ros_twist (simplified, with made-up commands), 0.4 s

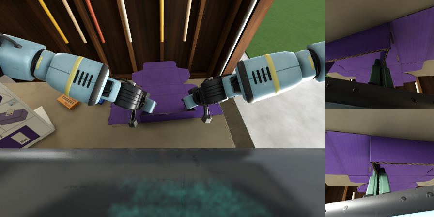R 481 -119 920, 45 20 -87, -44 90 -3, 2. L 464 67 921, 46 -18 -87, 44 90 5, 2. Base. Head 0 56. Camera 123 0 1399, 56 0 -83, 0 -100 0

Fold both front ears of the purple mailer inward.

right_twist: {linear: {x: -0.058, y: 0.060, z: -0.002}, angular: {x: -0.10, y: -0.02, z: 1.31}}
right_gripper: {position: 0.000}
left_twist: {linear: {x: -0.055, y: -0.057, z: -0.006}, angular: {x: 0.12, y: 0.00, z: -1.25}}
left_gripper: {position: 0.000}
cmd_vel: {linear: {x: 0.000, y: 0.000}, angular: {z: 0.000}}
head: {pan: 0.00, tilt: 0.00}
